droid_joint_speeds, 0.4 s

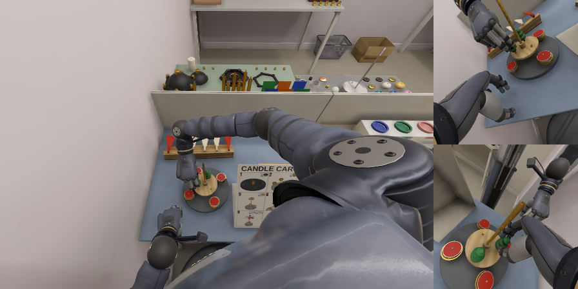R joints 49 28 -78 68 97 -88 -107, 403 -151 878, -14 -8 -99, -81 58 6, 18, tips 15 30 124, 24 63 125, 7 63 125, -10 42 56, -22 42 51. L joints -9 15 -51 109 -17 -59 33, 308 -12 849, 0 0 -100, -91 42 0, 44, tips 15 -17 125, 24 -76 126, 6 -76 125, -10 -40 66, -22 -39 59. Torso joints 875. Base. Head -35 55. Camera 109 -42 1575, 46 -33 -82, -58 -81 0

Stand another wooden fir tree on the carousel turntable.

[-0.02, -0.03, 0.00, -0.07, 0.00, 0.01, -0.05, 0.97, 0.000, 0.000, 0.000, 0.000, 0.000, 0.000, 0.000, 0.000, 0.000, 0.000, 0.000, 0.000, 0.000, 0.000, 0.000, 0.00, 0.00, 0.00, 0.00, 0.00, 0.00, 0.00, 0.53, 0.000, 0.000, 0.000, 0.000, 0.000, 0.000, 0.000, 0.000, 0.000, 0.000, 0.000, 0.000, 0.000, 0.000, 0.000, 0.000, 0.000, 0.000, 0.000, 0.00, 0.00]
